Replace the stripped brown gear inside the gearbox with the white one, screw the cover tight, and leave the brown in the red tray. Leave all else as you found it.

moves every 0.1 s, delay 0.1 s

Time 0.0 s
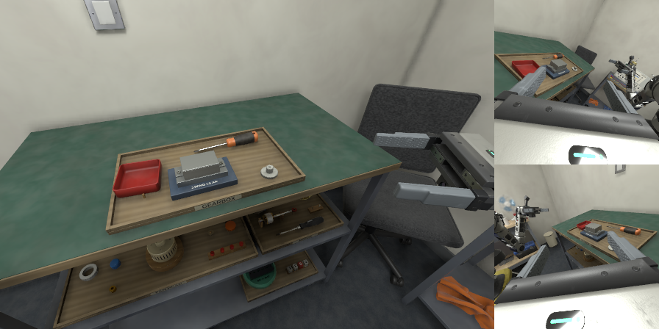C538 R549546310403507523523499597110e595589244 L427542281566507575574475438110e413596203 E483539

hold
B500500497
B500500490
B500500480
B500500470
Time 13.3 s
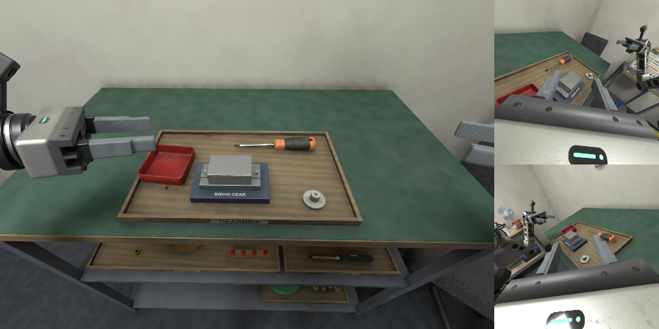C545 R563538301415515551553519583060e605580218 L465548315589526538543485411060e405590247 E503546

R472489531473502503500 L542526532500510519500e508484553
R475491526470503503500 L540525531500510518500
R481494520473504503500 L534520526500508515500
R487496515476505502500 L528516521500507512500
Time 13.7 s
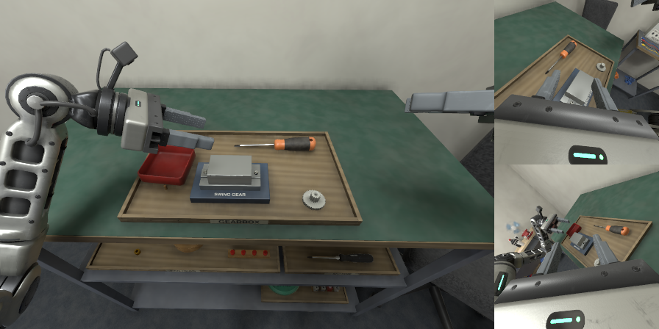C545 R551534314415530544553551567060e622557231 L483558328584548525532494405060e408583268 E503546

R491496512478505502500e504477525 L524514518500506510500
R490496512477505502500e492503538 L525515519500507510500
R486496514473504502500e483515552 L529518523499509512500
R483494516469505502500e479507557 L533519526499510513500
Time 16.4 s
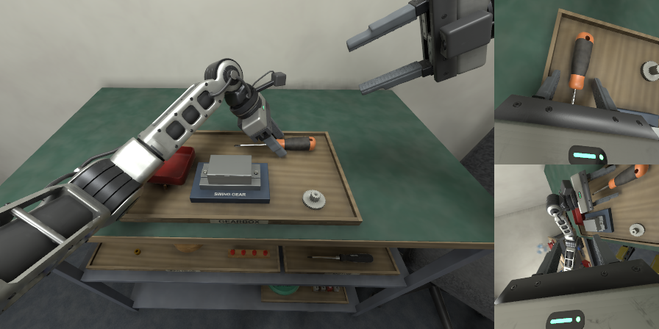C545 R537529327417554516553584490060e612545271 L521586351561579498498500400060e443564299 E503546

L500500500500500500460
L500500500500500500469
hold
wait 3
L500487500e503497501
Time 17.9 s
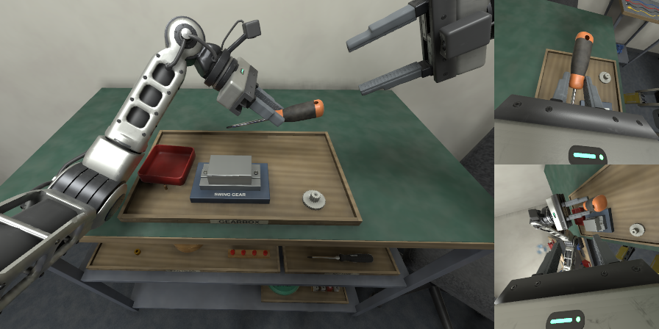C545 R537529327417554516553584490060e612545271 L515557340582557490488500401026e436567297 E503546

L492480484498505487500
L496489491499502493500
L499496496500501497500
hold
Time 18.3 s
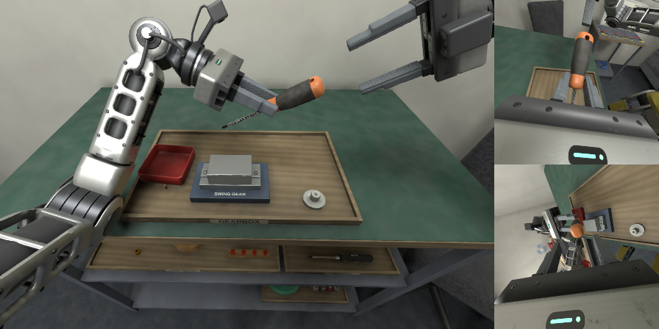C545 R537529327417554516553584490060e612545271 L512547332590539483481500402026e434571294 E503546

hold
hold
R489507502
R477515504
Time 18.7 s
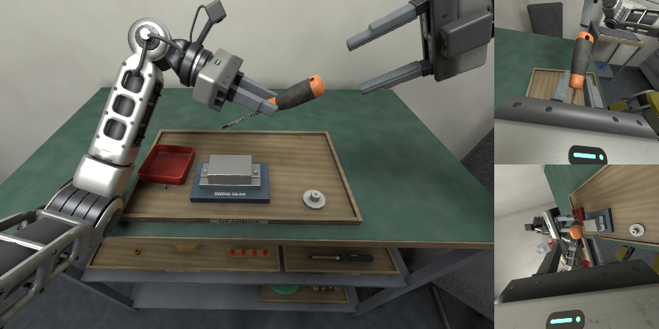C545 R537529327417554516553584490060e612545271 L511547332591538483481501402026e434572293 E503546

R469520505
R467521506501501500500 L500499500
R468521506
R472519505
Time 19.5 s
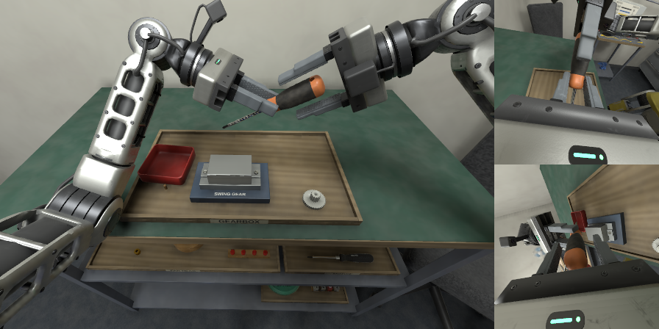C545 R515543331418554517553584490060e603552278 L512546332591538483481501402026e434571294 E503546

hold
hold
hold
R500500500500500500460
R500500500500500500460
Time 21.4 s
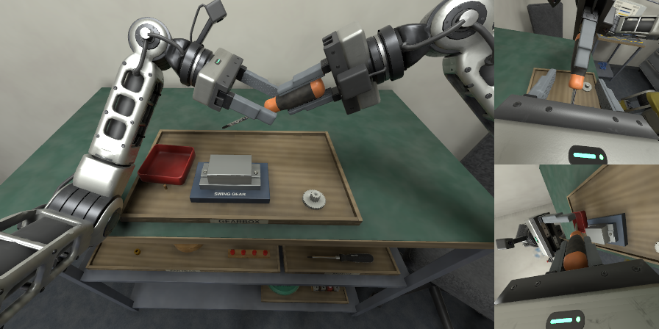C545 R514544332418554517553584490029e602552279 L512546332591539483481501402075e434571294 E503546

L493497501
L481492504
R499496498498501497500 L467489505500499501500
R499490495495503491500 L455489504499498502500
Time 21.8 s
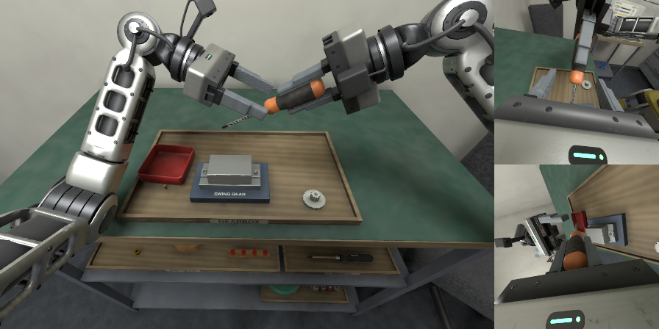C545 R514544332418554517553584490029e602552279 L506544333591539483481501402075e432571294 E503546

R497484492492505484500 L448494499500496505500e470495494
R495480490489507479500 L445505492500494509500e459497487
R493479489488509476500 L445514487500492512500e449497479
R491481489488510474500 L444518485500490513500e448496473
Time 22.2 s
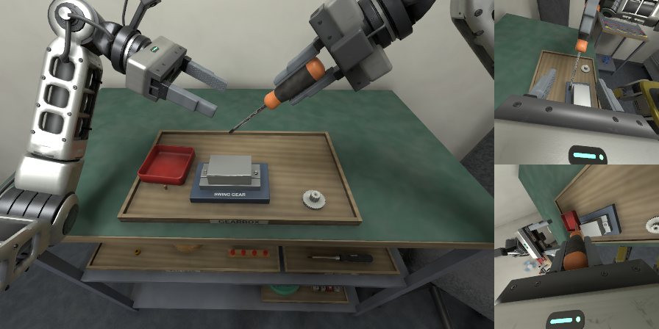C545 R513537328435575514571566475029e598540286 L484544332587547489488499401075e419568291 E503546

R490484489488510473500 L444519484500490514500e446490467
R489489489489511473500e462446516 L445520483500490514500e449488464
R488494490491511474500e466445507 L446518483500491514500
R488498491492511477500e466450502 L447518484499491513500
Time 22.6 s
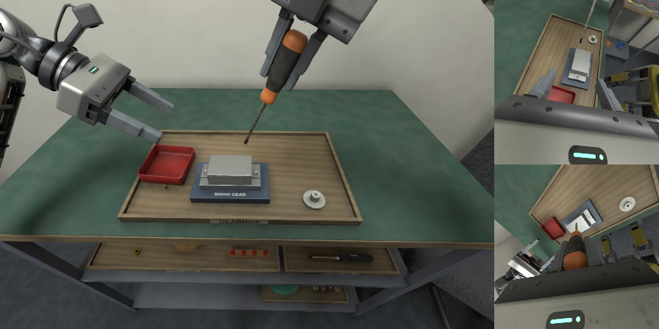C545 R508531323472596507584528454029e583518296 L461552325577564502504499400075e396565278 E503546

R490504494494509482500e470462499 L455515487499492511500e467482464
R492512497496505487500e480477498 L467511490500494509500e472480470
R495517499498503493500e488488499 L481506494500497506500e484486482
R496519500499502496500e494493499 L492503498
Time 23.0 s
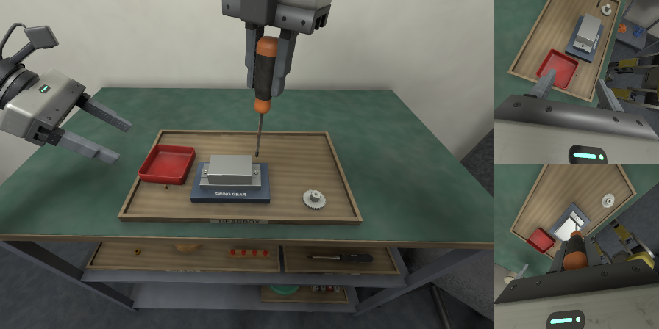C545 R504535321497600500582502443029e570501296 L443558320565575510515500401075e381558261 E503546

R497515501e497495499 L498501500
R498508501500500499500 L499500500500500500500
hold
L500500500
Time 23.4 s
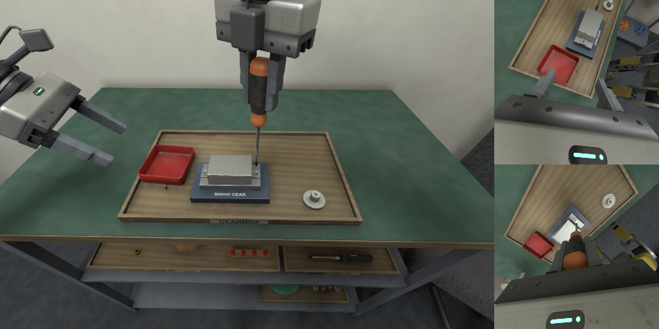C545 R503540321500600500582500442029e569500296 L442558320565575510515500401075e380558261 E503546

hold
R500500500
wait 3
R500503500500492500500
R500506500500483499500
R500508500500479499500
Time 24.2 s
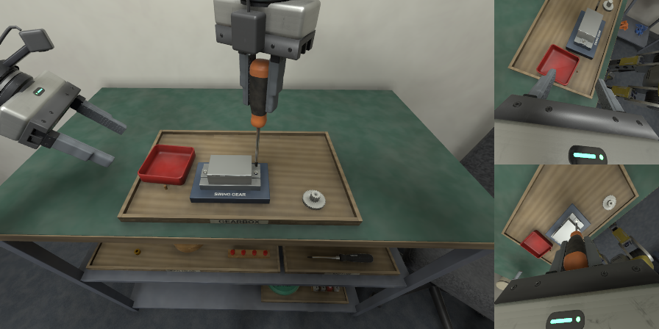C545 R503541322500600500588500452029e569501296 L442558320565575510515500401075e380558261 E503546

R500507499500480500500
R500506499500488500500
R500505500500496500500
R500506500
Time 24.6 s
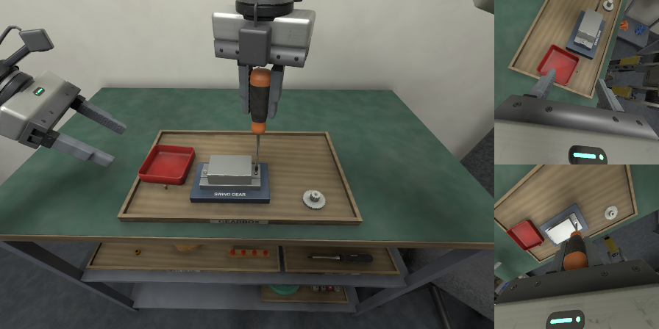C545 R503543321500600500595500470029e569503297 L442558320565575510515500401075e380558261 E503546

R500505500499498500500
R501504500499486500500
R501503500499471500500
R501503501500456500500
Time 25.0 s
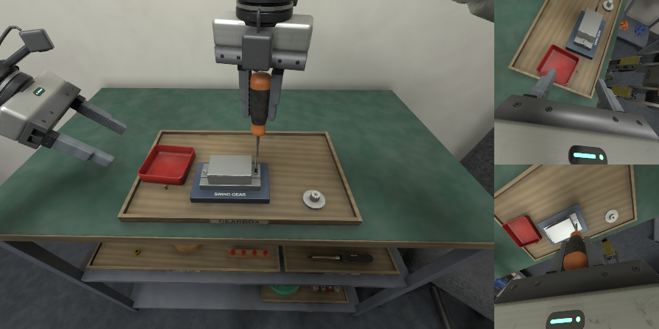C545 R503544321500600500599500483029e570504297 L442558320565575510515500401075e380558261 E503546

R501503501500447500500e500499500
R500503501500442499500
R500503501500441499500
R501503501500441499500e500501500
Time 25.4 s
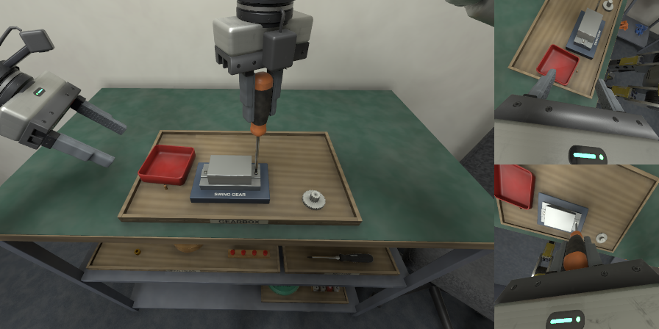C545 R503544322500600500576500565029e570506298 L442558320565575510515500401075e380558261 E503546

R501503501500442500500e502496498
R501503501500442500500
R500503501500441499500
R500503501500441499500e498498500
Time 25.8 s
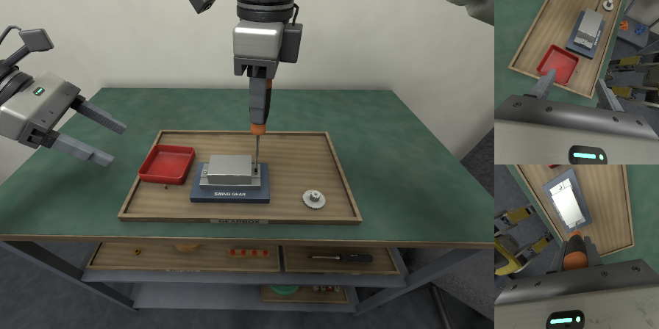C545 R503544322499600500512500599029e570505298 L442558320565575510515500401075e380558261 E503546

R500503501500445499500
R501503501500465500500
hold
hold
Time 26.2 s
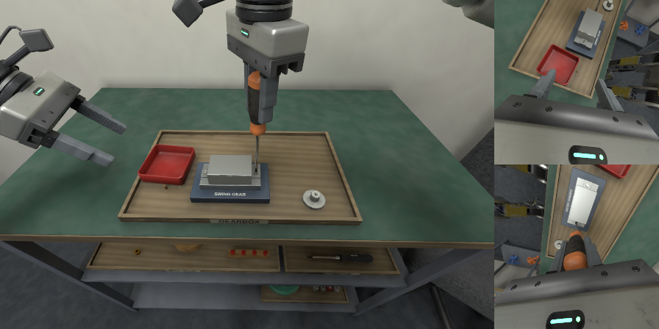C545 R503544322499600499451500587029e569505298 L442558320565575510515500401075e380558261 E503546

hold
R500503499501476499500
R500503499501451499500e500497499
R500503499500441499500e501495498
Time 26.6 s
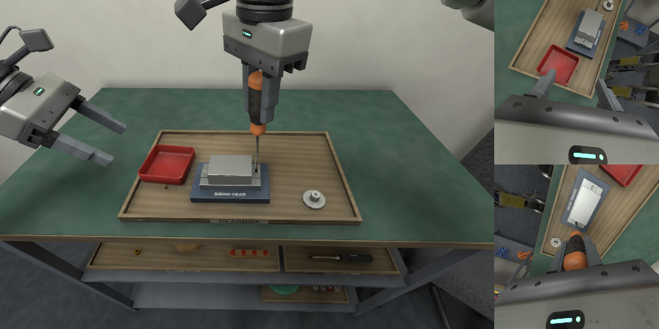C545 R503544321500600500424500566029e569505298 L442558320565575510515500401075e380558261 E503546

R501503500500441499500
R501503500500440499500e501505501
R501503500499440500500e501498499
R501503500499440499500
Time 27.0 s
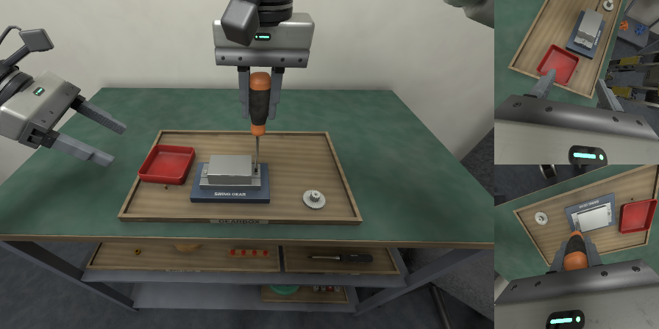C545 R503544321499600500401499485029e570505298 L442558320565575510515500401075e380558261 E503546

R501503500500444499500
R501503500500464499500
R501503500500486500500
hold
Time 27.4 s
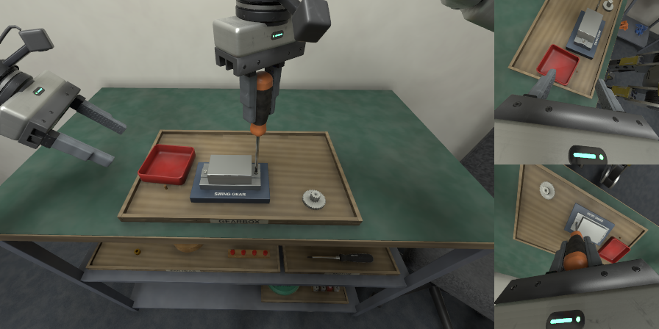C545 R503544321500600500422500437029e570506298 L442558320565575510515500401075e380558261 E503546

hold
R500499500
R499495500499504499500
R499494500500524499500
R499497500500546500500e499489497
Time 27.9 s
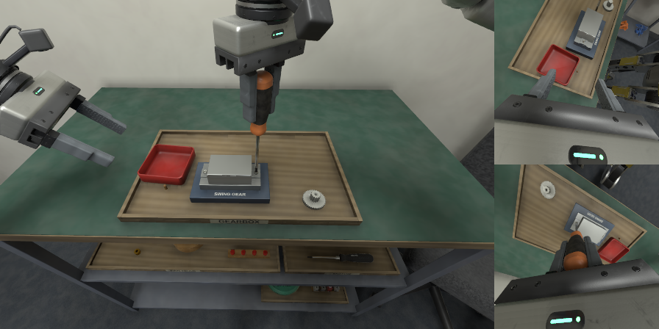C545 R503543321500600500419500441029e569505298 L442558320565575510515500401075e380558261 E503546

R500500500500557500500
R500499500500559500500
R500499500500559500500
R500499501500560500500
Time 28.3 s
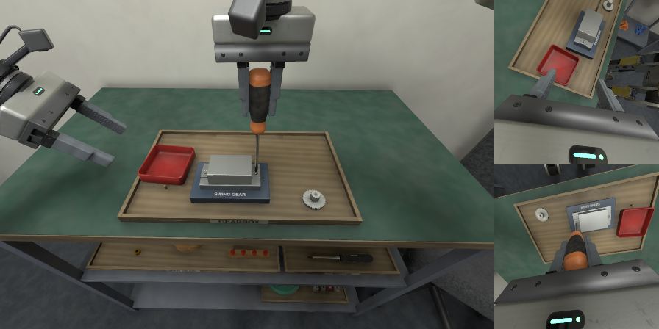C545 R503543321500600500400500508029e569502297 L442558320565575510515500401075e380558261 E503546

R500500501500560500500e500488495
R500500500501559500500
R500500500501559500500
R500500500500560500500
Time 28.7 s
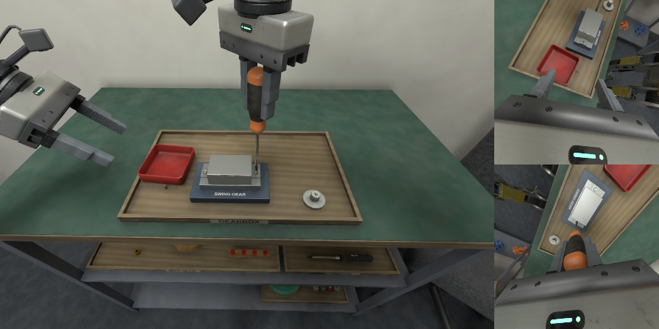C545 R503543321500600500442500581029e569497295 L442558320565575510515500401075e380558261 E503546

R500500501500560500500e498487494
R500500501500559500500
R501499500500559500500
R501499500500560500500
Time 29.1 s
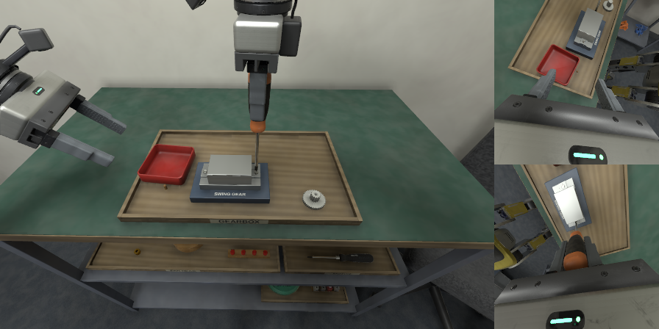C545 R503543322500600500535500594029e569491292 L442558320565575510515500401075e380558261 E503546

R500500500500560500500
R500500500500559500500e496485492
R500500499500559500500
R501499499500560499500
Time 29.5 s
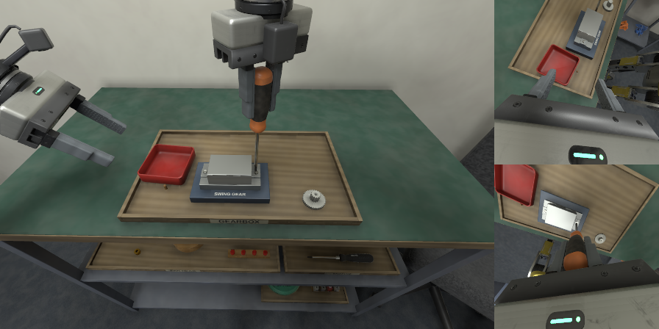C545 R503543322500600500590500543029e568487290 L442558320565575510515500401075e380558261 E503546

R501500500500560499500
R500500500500559500500
R500499499500559500500e492484489
R500500499500556500500
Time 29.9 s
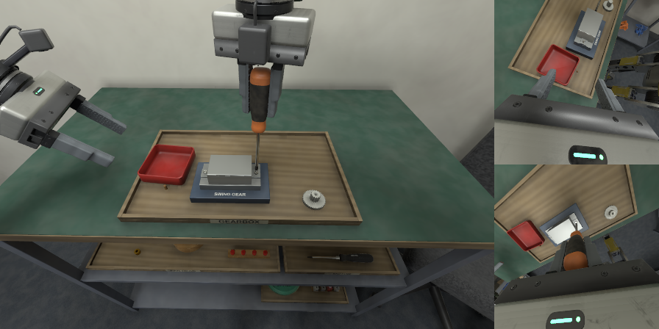C545 R503543321500600500586500449029e565480285 L442558320565575510515500401075e380558261 E503546

R500504500500536500500
R500508500500509500500
R500506500500478500500
R500503500500454500500
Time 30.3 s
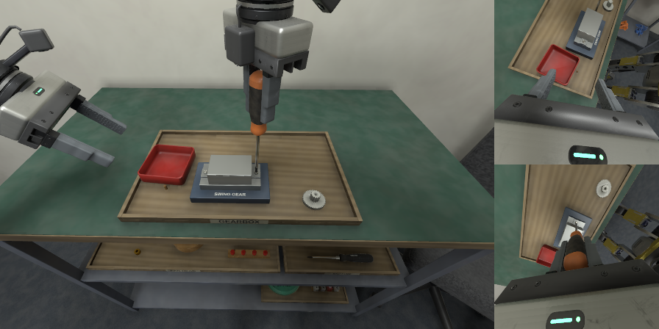C545 R503544321500600500559500419029e564478283 L442558320565575510515500401075e380558261 E503546

R500503501500442500500
R500503501499439500500
R500503501499439500500e506515509
R500503501499439501500
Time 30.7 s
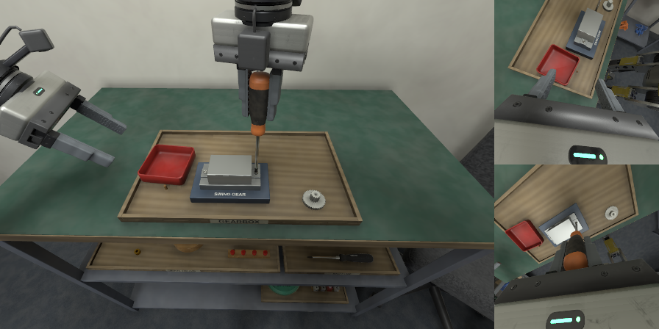C545 R503544321501600500598499480029e566483288 L442558320565575510515500401075e380558261 E503546

R500503500500439501500
R500503500500439500500
R500503500499440500500
R500503501499440500500e503513507
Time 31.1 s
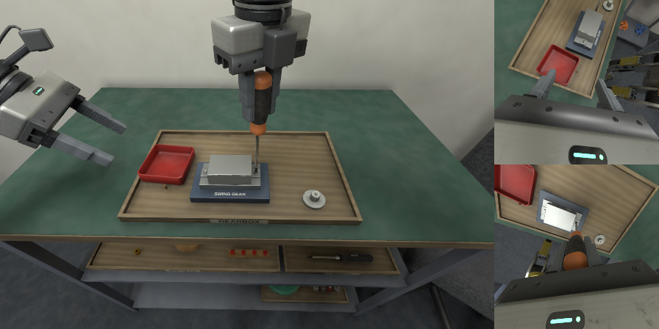C545 R503544321501600501578499563029e568489291 L442558320565575510515500401075e380558261 E503546

R500503500499439501500
R500503500499439500500
R499503500499439500500
R500503500499439500500
